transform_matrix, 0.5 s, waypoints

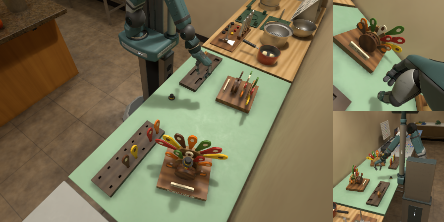R 66 477 172, 9 1 -100, -8 100 0, 24, tips 15 27 124, 21 66 126, 4 66 126. Base. Camera 844 821 920, -48 -36 -80, -61 79 1
matrix: -0.993 -0.080 0.086 0.066 -0.080 0.997 0.009 0.477 -0.087 0.002 -0.996 0.172; gripper: 0.024; thumb: 0.015 0.027 0.124; index: 0.021 0.066 0.126; middle: 0.004 0.066 0.126
base: 0.000 0.000 0.000

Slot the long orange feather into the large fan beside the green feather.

matrix: -0.993 -0.080 0.088 0.066 -0.079 0.997 0.008 0.477 -0.088 0.001 -0.996 0.172; gripper: 0.023; thumb: 0.015 0.028 0.124
base: 0.068 0.000 -0.015
